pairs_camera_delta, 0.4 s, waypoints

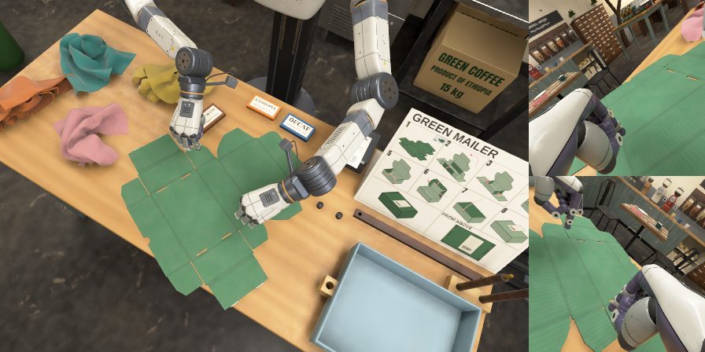R -185 -82 929, 0 61 80, -23 77 -59, 0, tips 21 44 80, 17 48 125, 6 44 74, -10 40 66, -22 38 60. L -53 90 864, -41 40 82, 82 -23 52, 0, tips 21 -44 80, 17 -47 124, 6 -43 74, -10 -41 66, -22 -39 60. Base. Camera 884, 7 -43 -90

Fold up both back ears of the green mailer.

R: position x=-36 y=-39 z=+37 rotation rx=-2.3 ry=-1.2 rz=+8.0 thumb thumb_x=+0 thumb_y=+0 thumb_z=+0 index index_x=+0 index_y=+0 index_z=+0 middle middle_x=+0 middle_y=+0 middle_z=+0 ring ring_x=+0 ring_y=-1 ring_z=+0 little little_x=+0 little_y=+0 little_z=+0 | L: position x=+45 y=+51 z=-33 rotation rx=-4.1 ry=-8.7 rz=-14.4 thumb thumb_x=+0 thumb_y=+0 thumb_z=+0 index index_x=-1 index_y=-1 index_z=+1 middle middle_x=+0 middle_y=+0 middle_z=+0 ring ring_x=+0 ring_y=+0 ring_z=+0 little little_x=+0 little_y=+0 little_z=+0 | base forward=+0 left=+0 turn_left=+0.0
